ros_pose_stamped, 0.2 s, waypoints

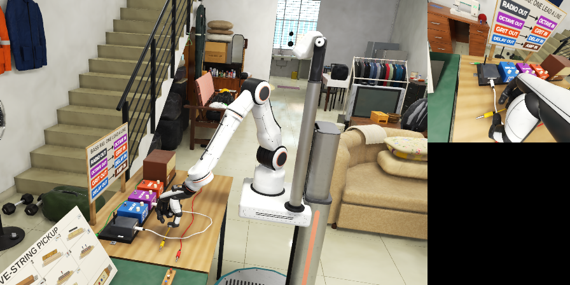R 478 329 102, 6 24 -97, 81 -58 -9, 14, tips 25 42 155, 24 91 156, 9 62 106, -14 57 94, -31 55 85. Base. Camera 131 1516 910, 13 -94 -33, -98 -16 6
pose: {position: {x: 0.4775, y: 0.3286, z: 0.1023}, orientation: {x: -0.884, y: -0.449, z: -0.083, w: 0.095}}
gripper: {position: 0.0137}
thumb: {thumb_x: 0.0245, thumb_y: 0.0416, thumb_z: 0.1547}
index: {index_x: 0.0245, index_y: 0.0912, index_z: 0.1564}
middle: {middle_x: 0.0090, middle_y: 0.0621, middle_z: 0.1055}
ring: {ring_x: -0.0142, ring_y: 0.0573, ring_z: 0.0937}
little: {little_x: -0.0305, little_y: 0.0550, little_z: 0.0848}
base: {forward: 0.0000, left: 0.0000, turn_left: 0.000}

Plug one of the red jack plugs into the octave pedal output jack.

pose: {position: {x: 0.4576, y: 0.3339, z: 0.0970}, orientation: {x: -0.849, y: -0.514, z: -0.079, w: 0.090}}
thumb: {thumb_x: 0.0246, thumb_y: 0.0418, thumb_z: 0.1544}
index: {index_x: 0.0242, index_y: 0.0912, index_z: 0.1563}
middle: {middle_x: 0.0090, middle_y: 0.0617, middle_z: 0.1051}
ring: {ring_x: -0.0142, ring_y: 0.0573, ring_z: 0.0936}
little: {little_x: -0.0302, little_y: 0.0551, little_z: 0.0850}
base: {forward: -0.0001, left: 0.0000, turn_left: 0.000}
